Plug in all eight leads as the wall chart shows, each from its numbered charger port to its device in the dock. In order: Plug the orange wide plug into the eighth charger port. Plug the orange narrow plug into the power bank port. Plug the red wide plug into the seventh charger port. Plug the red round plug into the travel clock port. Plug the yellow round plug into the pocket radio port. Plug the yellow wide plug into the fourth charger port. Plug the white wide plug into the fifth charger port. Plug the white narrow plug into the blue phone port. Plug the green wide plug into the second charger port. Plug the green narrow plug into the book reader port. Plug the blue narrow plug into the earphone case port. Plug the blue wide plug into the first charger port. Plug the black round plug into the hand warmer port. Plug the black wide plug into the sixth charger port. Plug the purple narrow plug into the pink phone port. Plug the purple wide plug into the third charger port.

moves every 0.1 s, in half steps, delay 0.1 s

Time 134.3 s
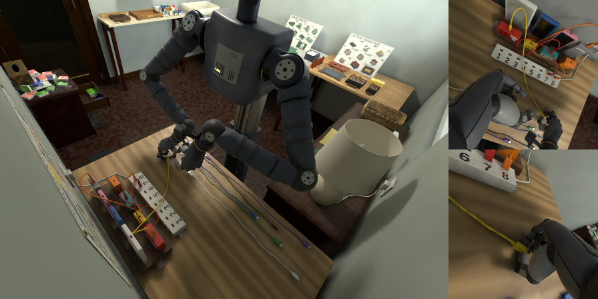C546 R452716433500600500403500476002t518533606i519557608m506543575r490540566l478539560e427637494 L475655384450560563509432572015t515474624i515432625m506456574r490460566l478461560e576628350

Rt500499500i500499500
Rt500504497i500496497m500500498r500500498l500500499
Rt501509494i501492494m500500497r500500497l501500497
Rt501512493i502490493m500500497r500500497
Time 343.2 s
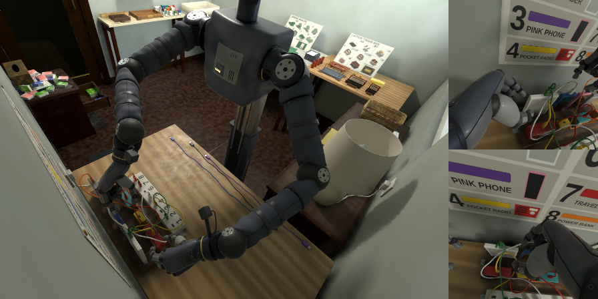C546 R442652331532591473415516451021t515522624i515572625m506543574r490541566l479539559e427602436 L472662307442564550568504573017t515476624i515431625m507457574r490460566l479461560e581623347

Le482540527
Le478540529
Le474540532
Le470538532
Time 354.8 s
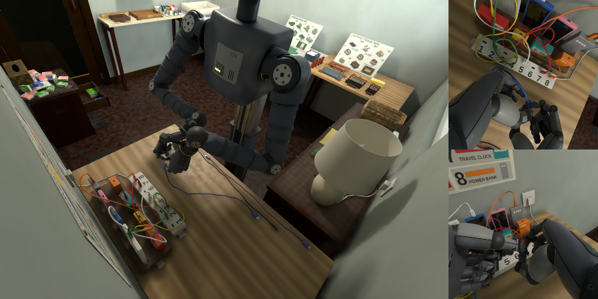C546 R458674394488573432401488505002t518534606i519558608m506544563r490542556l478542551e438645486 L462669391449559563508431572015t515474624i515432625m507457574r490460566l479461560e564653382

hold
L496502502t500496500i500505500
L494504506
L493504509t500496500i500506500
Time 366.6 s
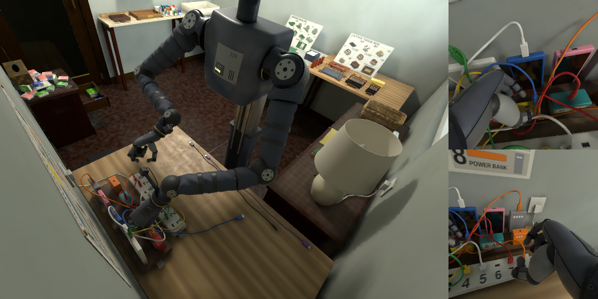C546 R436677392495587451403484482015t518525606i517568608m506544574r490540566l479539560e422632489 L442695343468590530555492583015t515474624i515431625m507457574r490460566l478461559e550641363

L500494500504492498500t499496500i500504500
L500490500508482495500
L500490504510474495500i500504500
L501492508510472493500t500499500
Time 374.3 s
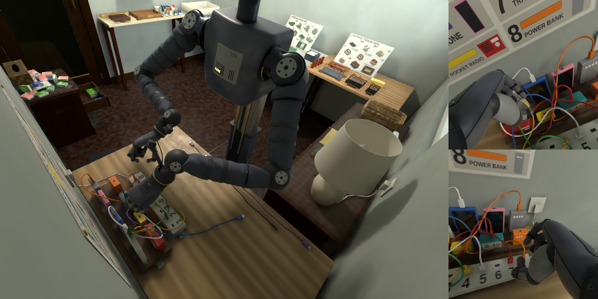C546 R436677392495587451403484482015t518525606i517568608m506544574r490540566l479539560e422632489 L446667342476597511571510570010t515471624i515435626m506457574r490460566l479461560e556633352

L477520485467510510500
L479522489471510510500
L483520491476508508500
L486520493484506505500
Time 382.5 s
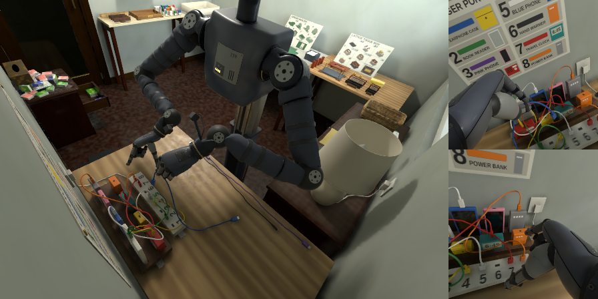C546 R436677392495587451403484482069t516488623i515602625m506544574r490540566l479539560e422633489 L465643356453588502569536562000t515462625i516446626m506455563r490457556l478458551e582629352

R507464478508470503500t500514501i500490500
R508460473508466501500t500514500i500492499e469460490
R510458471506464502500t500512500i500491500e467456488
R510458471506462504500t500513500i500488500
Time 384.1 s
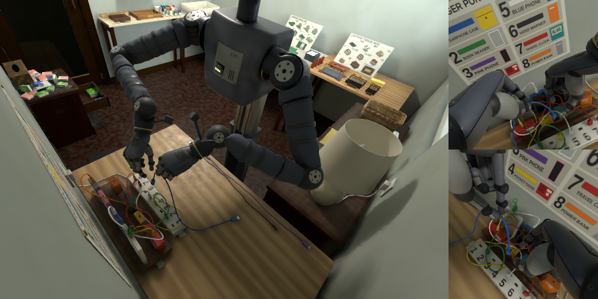C546 R449658367521596481461490408013t516527624i515567625m507544574r490540566l479539559e408606469 L465643356453588502569536562000t515462625i516446626m506455563r490457556l478458551e582629352

hold
hold
hold
R504504500492500499500
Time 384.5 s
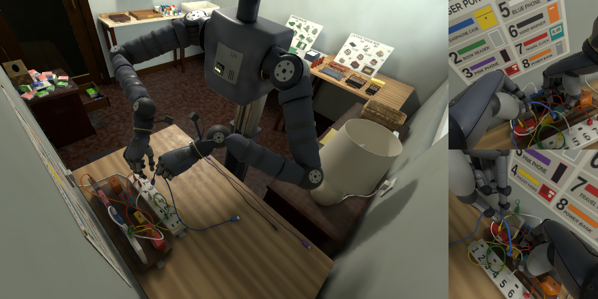C546 R450658367522596481463490408015t515526624i515568625m507544575r490540566l478539560e408605468 L465643356453588502569536562000t515462625i516446626m506455563r490457556l478458551e582629352

R506508500484502499500
R508512501480502499500
R510512501478502499500
R510516497484502499500
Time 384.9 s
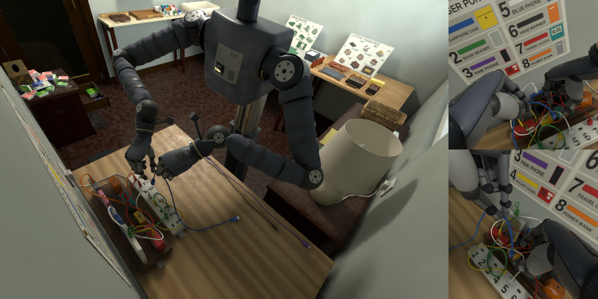C546 R451659366522593472462482409015t515526624i515568625m507544575r490540566l478539560e409610472 L465643356453588502569536562000t515462625i516446626m506455563r490457556l478458551e582629352

R510520493
R508514493
L500500498
hold
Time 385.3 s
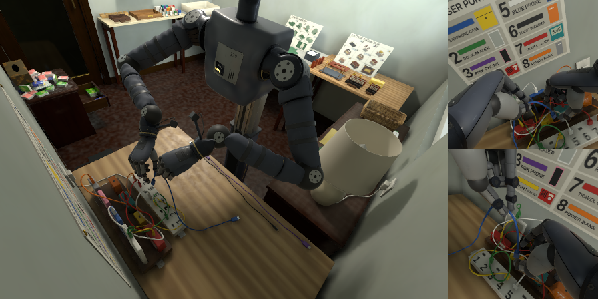C546 R453663365522591466461476411015t515526624i515568625m507544575r490540566l478539560e412616474 L465643356453588502569536562000t515462625i516446626m506455563r490457556l478458551e582629352

hold
hold
hold
R502504498t500505500i500495500
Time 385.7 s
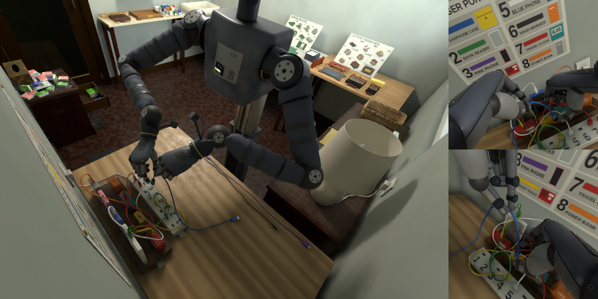C546 R453663365522591466461476411015t515526624i515568625m507544575r490540566l478539560e412616474 L465643356453588502569536562000t515462625i516446626m506455563r490457556l478458551e582629352

R504510496
R506512494500502500500t500505500i500495500
R504510496t499504500i500495500
R502506498t499504500i500495500
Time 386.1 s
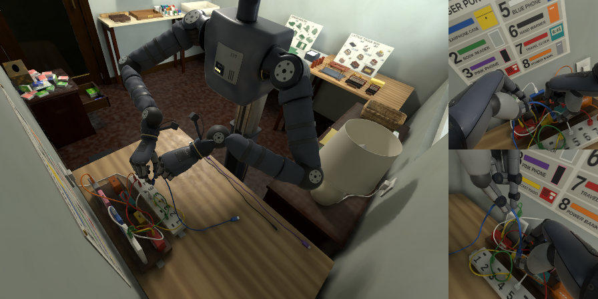C546 R454664365522591466461476411008t515531624i515563626m507544575r490540566l478539560e413617473 L465643356453588502569536562000t515462625i516446626m506455563r490457556l478458551e582629352

Rt500504500i501494500
Rt500505500i501494500
Rt500505500i501494500
Rt500502499i500497499
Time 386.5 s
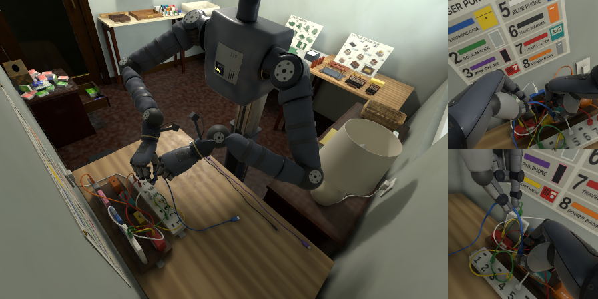C546 R454665364522591465460476411000t515535625i516557626m507544575r490540566l478539560e414618473 L465643356453588502569536562000t515462625i516446626m506455563r490457556l478458551e582629352

Rt501506498i501493497m500500498r500500499l501500499
Rt502510496i502490495m500500497r500500497l501500497
Rt502512496i502489496m500500497
Rm500500497r500500497l501500497
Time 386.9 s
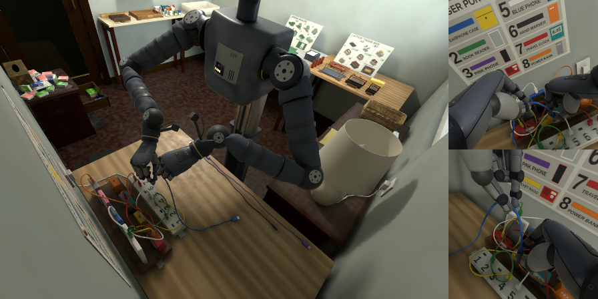C546 R454665364522591465460476411000t515536624i516555625m507544573r490540565l479539559e414618473 L465643356453588502569536562000t515462625i516446626m506455563r490457556l478458551e582629352

Rt501511497m500500497r500500497l501500497
Rm500500497r500500497
Rm500500497r500500497l500500498
hold
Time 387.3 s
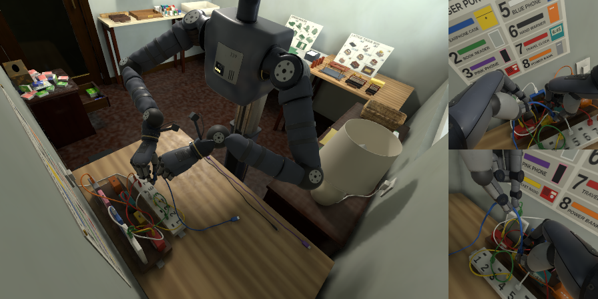C546 R454665364522591465460476411000t515536624i516555625m507544569r490540561l480539555e414618473 L465643356453588502569536562000t515462625i516446626m506455563r490457556l478458551e582629352

Rm500500497r500501497l500500498
hold
Rm500500497l500501498 Lt501492497i502507497m500500502r500501502l500501501
Rm500500497r499501499 Lt500504499i500495499m500500506r500501504l501502505
Lt500512499i499487499m500501509r500502508l501502507
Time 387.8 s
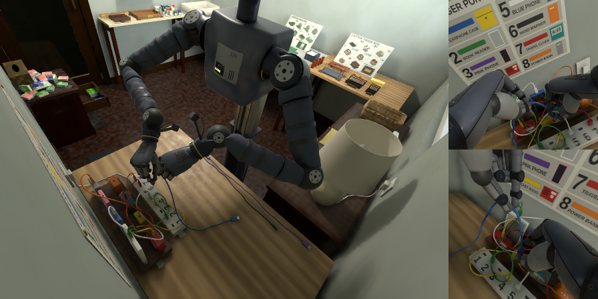C546 R454665364522591465460476411000t515536624i516555625m507544565r491541557l479540552e414618473 L465643356453588502569536562000t515461625i517446626m506455564r490458557l478459551e582629352

Lt499514500i498486499m500501505r500501505l501501506
Rm500501499r500501499l500501499 Lm500500502
Lt500503500i499496500m500500502r500500502l500500502
hold
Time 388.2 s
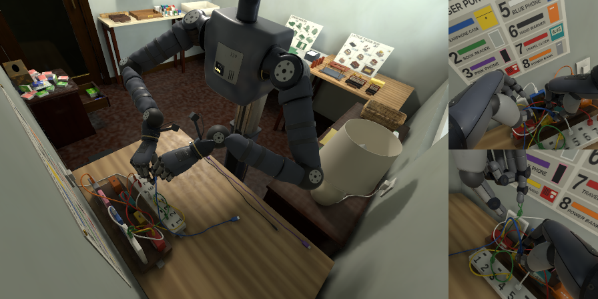C546 R454665364522591465460476411000t515536624i516555626m507545563r490542557l478541551e414618473 L465643356453588502569536562015t515474624i515432625m506456571r490459563l479461558e582629352

Lm500500502r500500502
Li500501500m500500502r500500502
L502498500
L518488497
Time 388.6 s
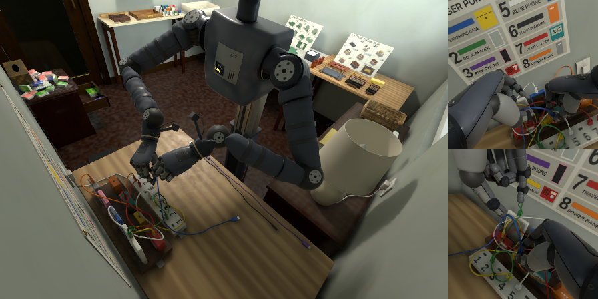C546 R454665364522591465460476411000t515536624i516555626m507545562r490542556l478541551e414618473 L465643356453588502569536562015t515474624i515431625m506456574r490459566l479461559e582629352

R498502498500502500500 L534480494502496500500
R493508488502510496500e503502488 L542490491506484502500
R486514477505520490500 L543508489512472501500
R478520469505526484500 L545522485514466501500
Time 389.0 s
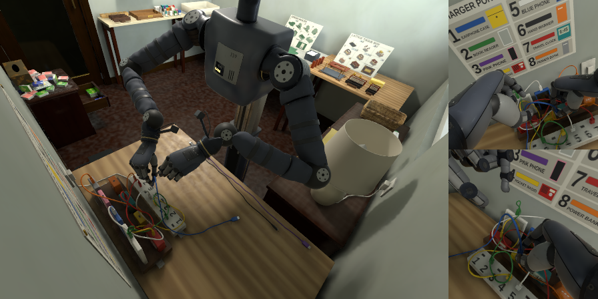C546 R453667363522591465455478413000t515536624i516555626m507545562r490542556l478541551e414618472 L472640355452588501564534569015t515474624i515432625m506456574r490459566l479461559e587627352

R474524466507530482500 L547528481514466501500
R474526466507532482500 L547534481516466501500e534506524
R478526467505532482500 L543540479516466501500e530508524
R482532473503524486500 L538562471512470501500e528510528
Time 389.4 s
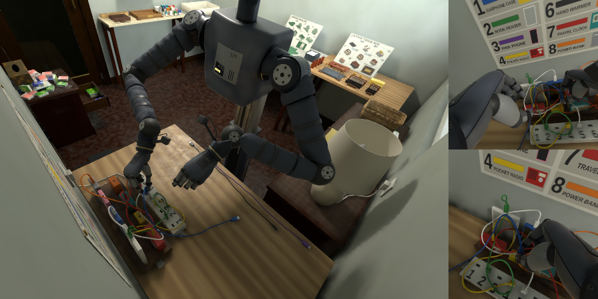C546 R448672355527589464435490425000t515536624i516555626m507545562r490542556l478541551e418622466 L482647351451587499544526586015t515474624i515432625m506456574r490459566l479461559e594630358

R487540479503516492500 L532582464510474499500e528512532
R491548485502510496500 L521592459508478499500e520516531
R493552488500506498500 L513592459508482499500e508520530
R493556492500504498500 L508578467506486500500e502520524
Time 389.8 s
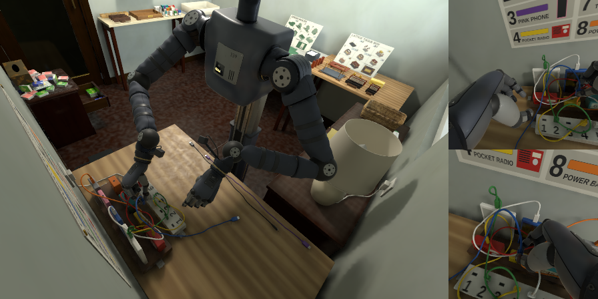C546 R445681351529588463427495432000t515536624i516555625m507545562r490542556l478541551e424626462 L488664343451587496528519594015t515474624i515432625m506456574r490459566l479461559e599632364

R491548491500504498500 L506556476504488502500e497516518
R489534487 L503530488
R485518485 L502510496500498500500
R481508483
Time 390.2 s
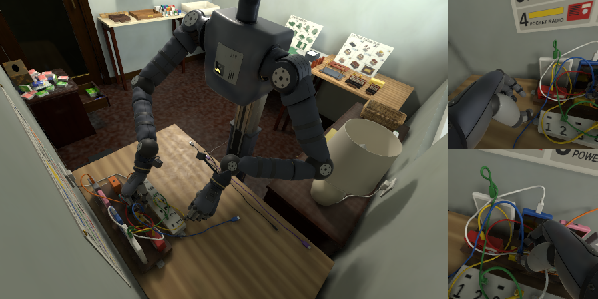C546 R443690348529588463425496433000t515536624i516555625m507545562r490542556l478541551e428630459 L489674338450587496521517596015t515474624i515432625m506456574r490459566l479461559e599635368

R483504483
R489500489
hold
hold
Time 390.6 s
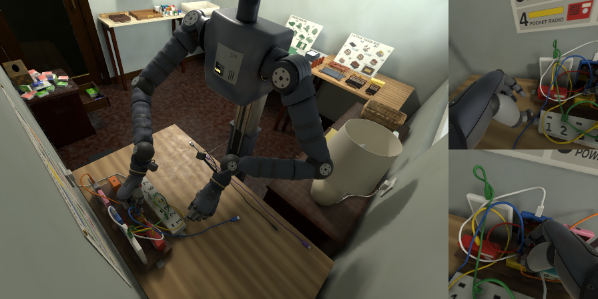C546 R440690346529588463425496434000t515536624i516555625m507545562r490542556l478541551e429629457 L489674338451587496521517596015t515474624i515432625m506456574r490459566l479461559e599635368

hold
R500506502502502502500
R500512500504504504500
R500512500504504502500
R502512500
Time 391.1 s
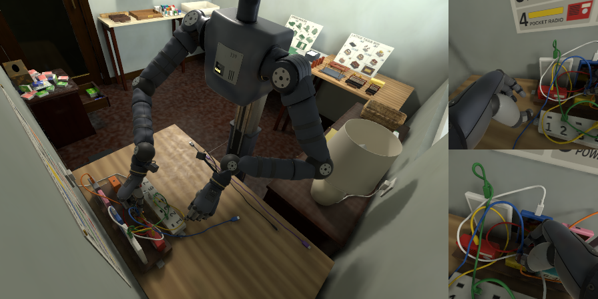C546 R440691346527589463424496435000t515536624i516555625m507545562r490542556l478541551e430629456 L489674339451587496521517596015t515474624i515432625m506456574r490459566l479461559e599635368

R500510502
R498512502
R498514502
R498514502
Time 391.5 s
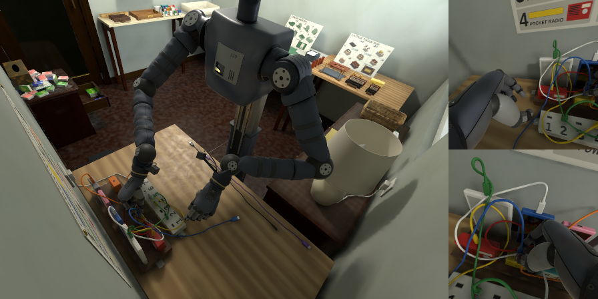C546 R441693346527589464424496435000t515536624i516555625m507545562r490542556l478541551e431630455 L489674339451587496521517596015t515474624i515432625m506456574r490459566l479461559e599635368

R498514504
hold
hold
hold
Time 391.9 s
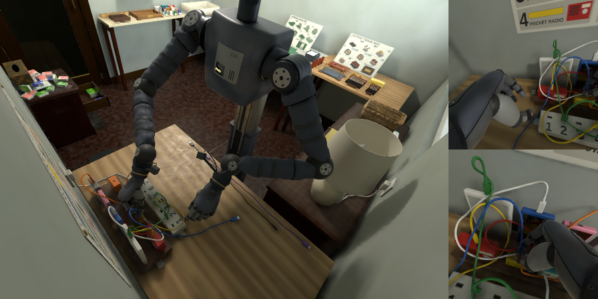C546 R441693346527589463424496435000t516537624i516555625m507545562r490542556l478541551e431630456 L489674339451587496521517596015t515474624i515432625m506456574r490459566l479461559e599635368

R498510502
R498506502
R498502500
R498500500
R498500498e496492496
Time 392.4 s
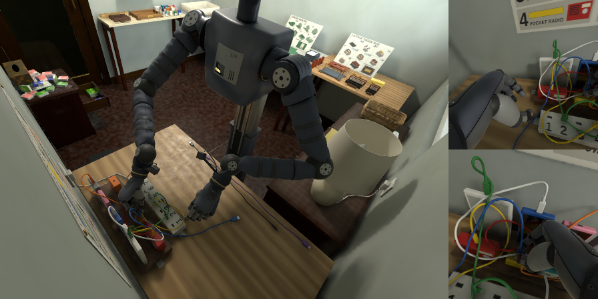C546 R441693346527589464424496435000t516536624i516555625m507545562r490542556l478541551e431630456 L489674339451587496521517596015t515474624i515432625m506456574r490459566l479461559e599635368

R496500498
hold
hold
R498506500
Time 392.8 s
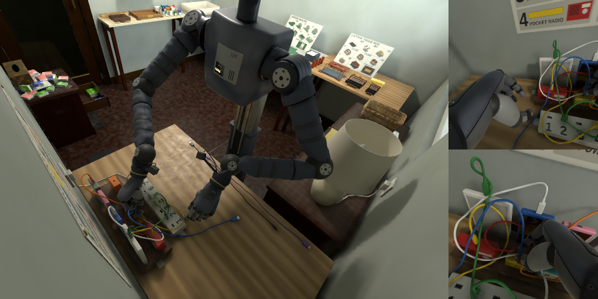C546 R440693345527589464424496435000t515536624i516555625m507545562r490542556l478541551e430629455 L489674338451587496521517596015t515474624i515432625m506456574r490459566l479461559e599635368

R498508502
R500512502
R500514502
hold
